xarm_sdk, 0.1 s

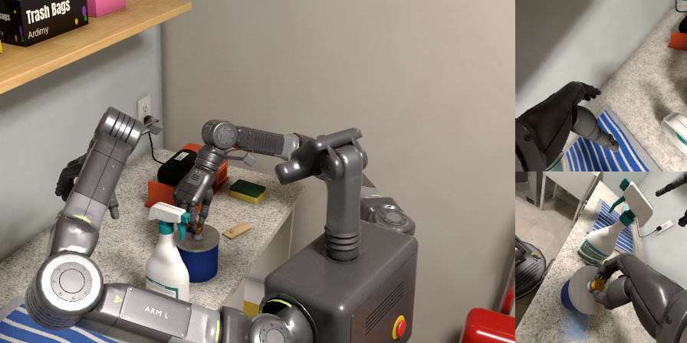R 454 -60 1013, -1 -1 -100, -9 100 -1, 19, tips 13 30 124, 25 63 125, 7 64 125, -9 41 62, -21 39 56. L 496 191 1170, 0 0 -100, -100 0 0, 96, tips 15 12 123, 21 -106 124, 4 -106 125, -13 -107 122, -28 -104 102. Base. Camera -387 833 1831, 53 -70 -48, -78 -62 5
right.set_servo_cartesian([453.8, -59.6, 1013.4, -179.5, -0.4, -175.0])
right.set_gripper_position(165)
right.move_thumb(12.7, 29.7, 123.7)
right.move_index(24.6, 63.2, 125.1)
right.move_middle(6.6, 63.6, 124.5)
right.move_ring(-9.5, 40.5, 62.4)
right.move_little(-20.8, 39.4, 55.9)
left.set_servo_cartesian([496.3, 190.9, 1169.6, 179.9, 0.0, -90.0])
left.set_gripper_position(850)
left.move_thumb(15.1, 12.0, 123.1)
left.move_index(21.1, -105.7, 124.2)
left.move_middle(4.0, -106.2, 125.3)
left.move_ring(-12.5, -106.9, 121.5)
left.move_little(-28.1, -104.4, 102.2)
base.move(0.0, 0.0, 0.0)

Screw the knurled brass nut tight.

right.set_servo_cartesian([452.7, -59.4, 1014.5, -179.9, 0.2, -201.9])
right.set_gripper_position(34)
right.move_thumb(17.8, 49.2, 117.9)
right.move_index(22.2, 52.1, 122.3)
right.move_middle(5.5, 54.5, 121.7)
right.move_ring(-10.0, 40.5, 59.7)
right.move_little(-20.3, 39.7, 53.8)
left.set_servo_cartesian([496.4, 191.0, 1169.6, 179.9, -0.1, -90.0])
